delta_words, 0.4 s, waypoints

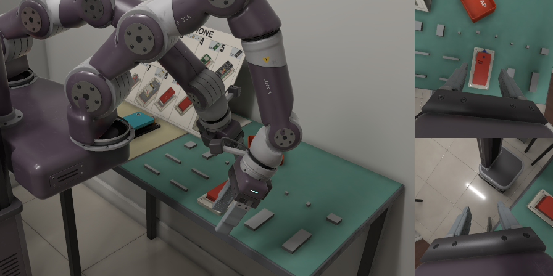R 57 604 754, -44 90 -3, -9 -1 100, 60. L 79 590 969, 30 90 32, 74 0 -68, 70. Base. Camera 715, 2 49 87, 100 -4 0

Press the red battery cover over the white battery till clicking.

done
